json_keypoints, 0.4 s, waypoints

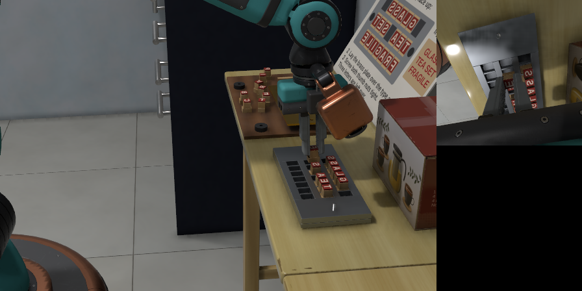R 692 40 59, 6 -6 -100, 98 19 4, 14. Camera 613 -1014 606, -7 88 -46, 100 7 -2
{"arm": {"points": [685.1, 47.5, 178.7, 675.2, 36.7, 58.4, 708.5, 43.1, 59.8]}}

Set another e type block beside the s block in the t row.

{"arm": {"points": [676.7, 55.3, 164.6, 680.2, 39.4, 45.3, 699.8, 43.0, 47.1]}}
